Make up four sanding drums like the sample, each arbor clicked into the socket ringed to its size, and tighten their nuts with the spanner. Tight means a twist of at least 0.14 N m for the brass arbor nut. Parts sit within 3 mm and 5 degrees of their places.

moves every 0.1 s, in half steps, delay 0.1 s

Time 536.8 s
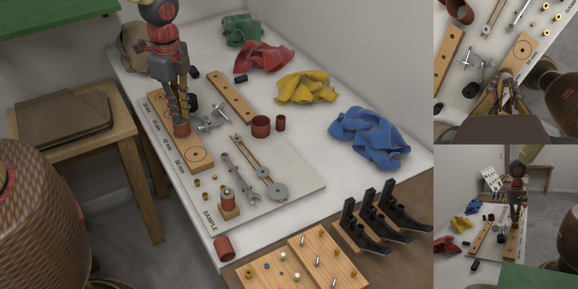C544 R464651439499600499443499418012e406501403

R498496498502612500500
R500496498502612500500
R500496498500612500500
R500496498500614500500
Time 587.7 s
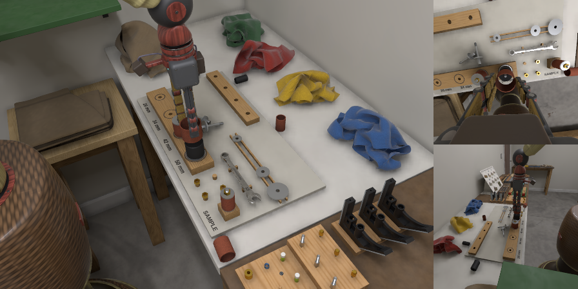C544 R473643419499600500531500405048e396511388

R498518498
R498510498500500500500
R498504498
hold
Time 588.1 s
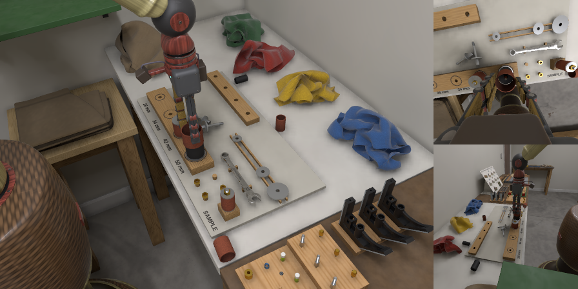C544 R473647419499600500531500405048e398512389

R498500498500500500500
hold
hold
R500506498
R500514498
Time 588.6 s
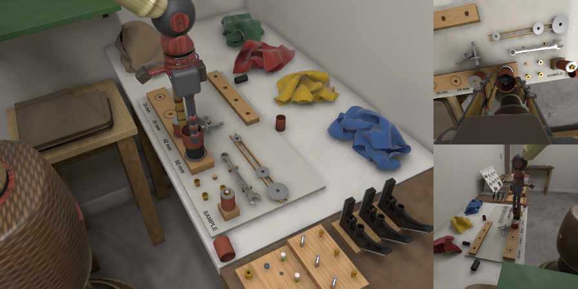C544 R473647419499600500531500405048e398512389

R500522498
R498522498
R496526498
R498524498
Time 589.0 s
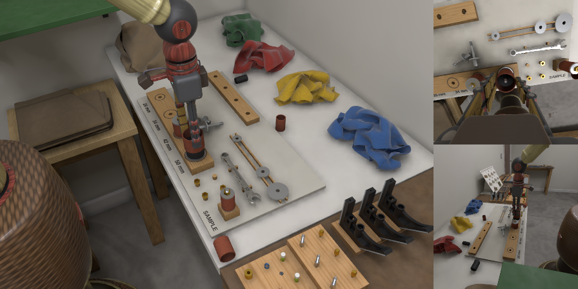C544 R473651419499600500531500405048e400513390

R498520498
R498512498
hold
R498498498500500500511
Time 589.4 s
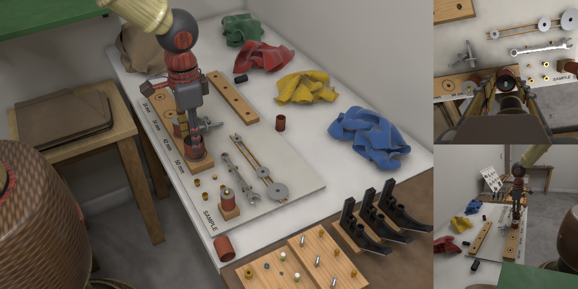C544 R473656419499600500531500405048e402515391

hold
hold
hold
hold
